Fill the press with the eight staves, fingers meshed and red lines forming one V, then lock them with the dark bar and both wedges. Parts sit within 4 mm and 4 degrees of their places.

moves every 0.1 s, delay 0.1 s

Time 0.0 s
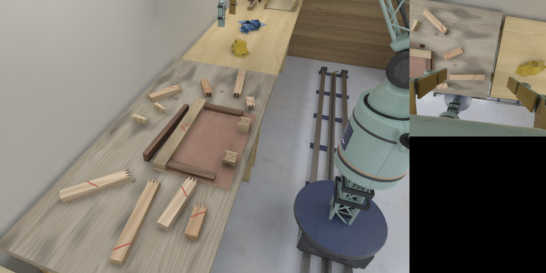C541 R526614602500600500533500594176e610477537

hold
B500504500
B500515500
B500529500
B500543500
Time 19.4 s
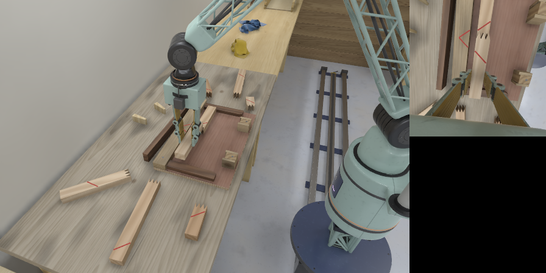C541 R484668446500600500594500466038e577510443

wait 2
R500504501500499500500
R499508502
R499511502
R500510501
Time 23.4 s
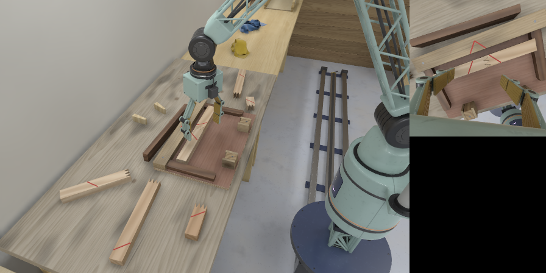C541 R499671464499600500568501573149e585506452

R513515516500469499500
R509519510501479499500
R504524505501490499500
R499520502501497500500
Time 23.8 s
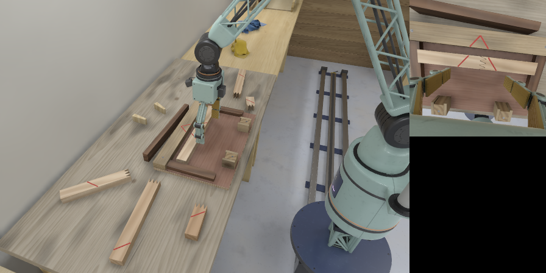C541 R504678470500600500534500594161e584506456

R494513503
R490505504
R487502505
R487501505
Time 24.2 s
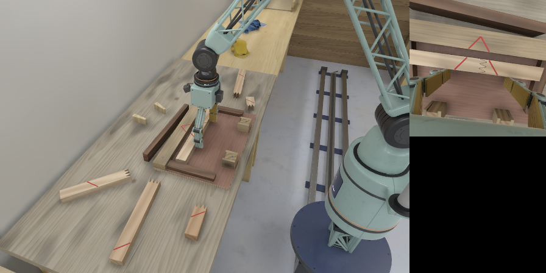C541 R501683471500600500533500594161e579510457

R488500504
R492500503
R496500501
hold
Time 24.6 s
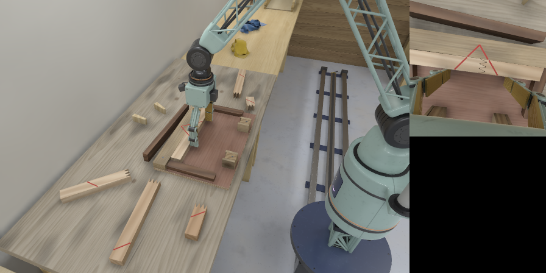C541 R497683473500600500534500594161e576512458

R499500500
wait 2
R502495499
R504488498
R505475499
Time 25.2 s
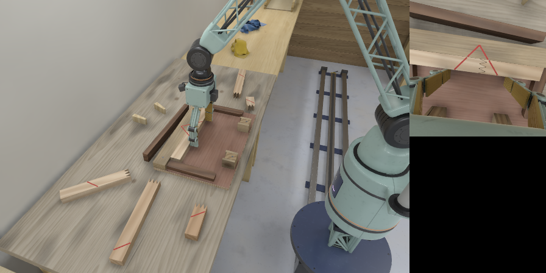C541 R497682473500600500534500594161e576511458

R502466503500501500460
R501463516500505500460
R501469531500510499460
R502480546499515499460
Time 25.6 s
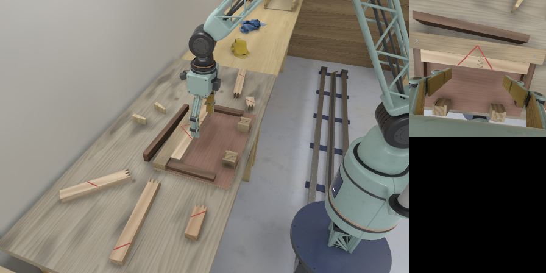C541 R498670475499600501536500593149e585506457

R503489556499519499460
R504497561500520499460
R504501563501520500460
R504503562502520500473
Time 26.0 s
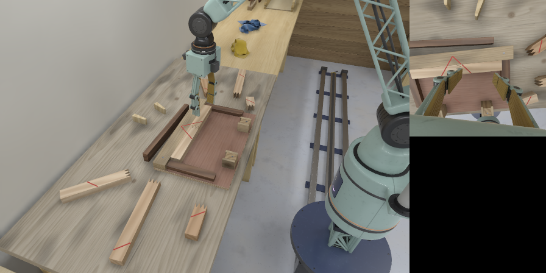C541 R499664496500600499558501581092e587506468

R503503562502520500500
R503503562502520500500
R504503562502520500500
R504503562502520500500
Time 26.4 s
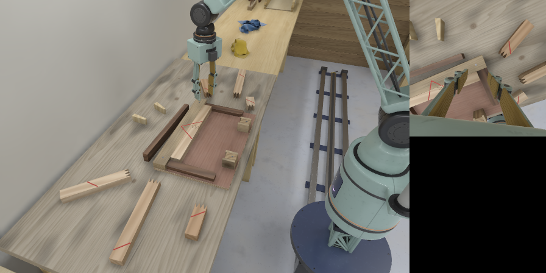C541 R500664522500600498579501561065e586511482

R503504562502520500500
R503506561502519500500
R503507558502518500500
R503510550502516500500
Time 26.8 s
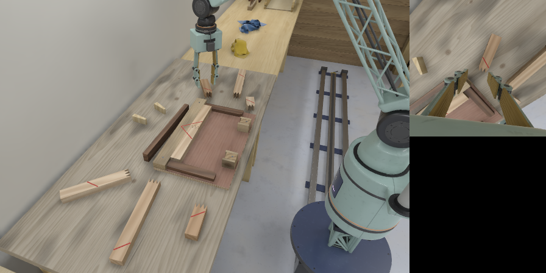C541 R501666548500600498593501536065e584517496

R502512538502513500500
R501513522503507500500
R500513509503503500500
R500507501
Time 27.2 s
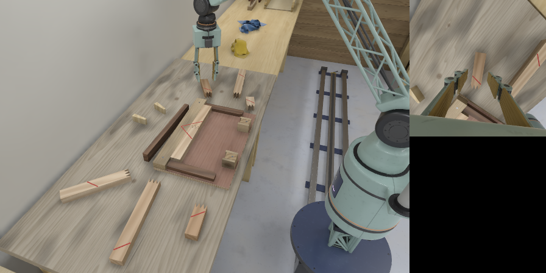C541 R501670565500600498598500518065e582523506

R500504500
hold
R500500500
hold
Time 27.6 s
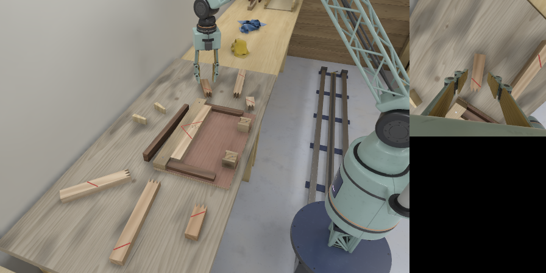C541 R501672565500600500598500517065e581524506

hold
R500504500
R500509500
R500516500
R500519500
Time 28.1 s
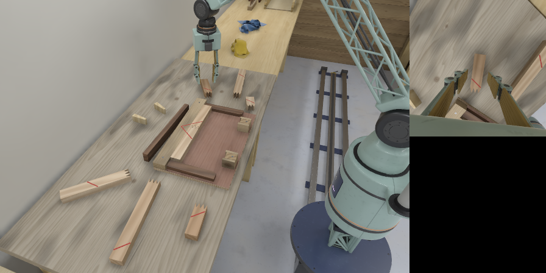C541 R501674565500600500598500517065e581524506

R500517500
R500510500
R499504500
hold
